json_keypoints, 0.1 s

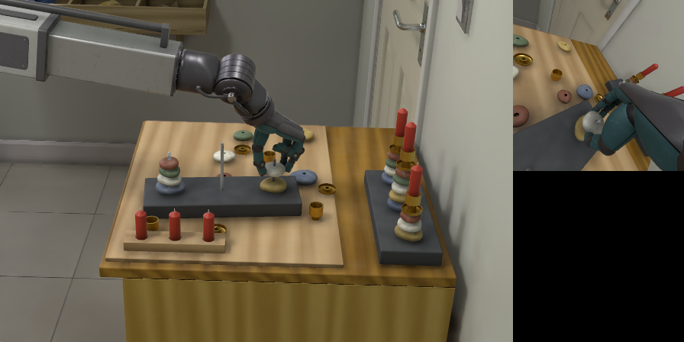R 799 -53 891, -4 -2 -100, 90 43 -4, 36, tips 16 18 122, 24 69 123, 6 69 123, -8 29 64, -17 31 56. Base. Camera 572 -1483 1667, 12 87 -48, 99 -12 3
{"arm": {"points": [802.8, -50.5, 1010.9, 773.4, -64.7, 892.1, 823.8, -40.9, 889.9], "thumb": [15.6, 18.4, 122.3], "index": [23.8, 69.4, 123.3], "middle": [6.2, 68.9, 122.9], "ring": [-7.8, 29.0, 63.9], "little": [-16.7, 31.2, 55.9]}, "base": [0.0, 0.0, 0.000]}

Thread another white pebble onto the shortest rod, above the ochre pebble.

{"arm": {"points": [802.5, -50.1, 997.1, 779.9, -61.2, 878.0, 817.0, -43.6, 876.4], "thumb": [17.8, 37.4, 118.1], "index": [23.1, 58.8, 121.4], "middle": [6.0, 61.7, 120.7], "ring": [-8.1, 29.3, 62.2], "little": [-16.1, 31.3, 56.9]}, "base": [-0.1, 0.1, 0.000]}
